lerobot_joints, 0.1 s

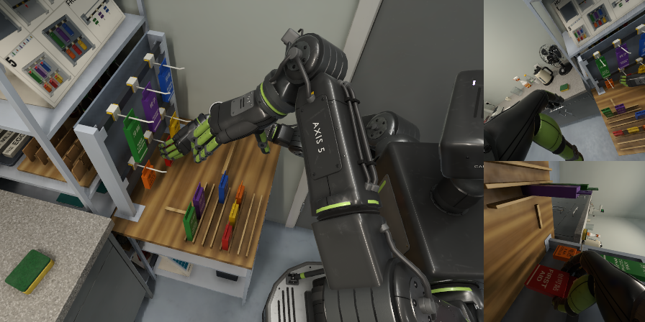R joints 30 31 4 67 71 -57 -121, 646 -404 144, 80 -20 -57, 25 97 0, 47, tips 15 15 124, 21 77 126, 4 78 125, -12 71 121, -28 74 109. L joints 135 4 -84 78 97 -98 74, 422 -67 583, 0 0 -100, -100 0 0, 96, tips 15 12 123, 21 -106 124, 4 -106 125, -13 -107 122, -28 -104 102. Torso joints 460. Base. Camera 418 304 1044, -2 -59 -80, -100 -2 4
{"right_j1.pos": 29.7, "right_j2.pos": 30.6, "right_j3.pos": 4.3, "right_j4.pos": 66.9, "right_j5.pos": 71.4, "right_j6.pos": -56.9, "right_j7.pos": -121.3, "right_grip.pos": 49, "right_thumb_x.pos": 14.8, "right_thumb_y.pos": 14.8, "right_thumb_z.pos": 124.4, "right_index_x.pos": 21.0, "right_index_y.pos": 76.7, "right_index_z.pos": 125.8, "right_middle_x.pos": 3.8, "right_middle_y.pos": 77.6, "right_middle_z.pos": 125.5, "right_ring_x.pos": -12.4, "right_ring_y.pos": 71.2, "right_ring_z.pos": 121.4, "right_little_x.pos": -27.8, "right_little_y.pos": 73.6, "right_little_z.pos": 108.9, "left_j1.pos": 135.2, "left_j2.pos": 4.4, "left_j3.pos": -84.0, "left_j4.pos": 77.7, "left_j5.pos": 96.6, "left_j6.pos": -98.2, "left_j7.pos": 74.2, "left_grip.pos": 100, "left_thumb_x.pos": 15.0, "left_thumb_y.pos": 12.0, "left_thumb_z.pos": 123.1, "left_index_x.pos": 21.1, "left_index_y.pos": -105.7, "left_index_z.pos": 124.2, "left_middle_x.pos": 4.0, "left_middle_y.pos": -106.2, "left_middle_z.pos": 125.3, "left_ring_x.pos": -12.5, "left_ring_y.pos": -106.9, "left_ring_z.pos": 121.5, "left_little_x.pos": -28.1, "left_little_y.pos": -104.4, "left_little_z.pos": 102.2, "t1.pos": 459.7, "forward.pos": 0.0, "left.pos": 0.0, "turn_left.pos": 0.0}

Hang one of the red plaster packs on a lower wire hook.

{"right_j1.pos": 33.7, "right_j2.pos": 30.0, "right_j3.pos": 3.3, "right_j4.pos": 61.5, "right_j5.pos": 71.6, "right_j6.pos": -56.7, "right_j7.pos": -123.7, "right_grip.pos": 33, "right_thumb_x.pos": 15.7, "right_thumb_y.pos": 25.0, "right_thumb_z.pos": 123.4, "right_index_x.pos": 20.3, "right_index_y.pos": 67.9, "right_index_z.pos": 124.7, "right_middle_x.pos": 3.9, "right_middle_y.pos": 74.7, "right_middle_z.pos": 125.0, "right_ring_x.pos": -12.4, "right_ring_y.pos": 71.6, "right_ring_z.pos": 121.4, "right_little_x.pos": -27.7, "right_little_y.pos": 73.5, "right_little_z.pos": 108.9, "left_j1.pos": 135.2, "left_j2.pos": 4.5, "left_j3.pos": -84.0, "left_j4.pos": 77.8, "left_j5.pos": 96.6, "left_j6.pos": -98.2, "left_j7.pos": 74.2, "left_grip.pos": 100, "left_thumb_x.pos": 15.0, "left_thumb_y.pos": 12.0, "left_thumb_z.pos": 123.1, "left_index_x.pos": 21.1, "left_index_y.pos": -105.7, "left_index_z.pos": 124.2, "left_middle_x.pos": 4.0, "left_middle_y.pos": -106.2, "left_middle_z.pos": 125.3, "left_ring_x.pos": -12.5, "left_ring_y.pos": -106.9, "left_ring_z.pos": 121.5, "left_little_x.pos": -28.1, "left_little_y.pos": -104.4, "left_little_z.pos": 102.2, "t1.pos": 459.7, "forward.pos": 0.0, "left.pos": 0.0, "turn_left.pos": 0.0}
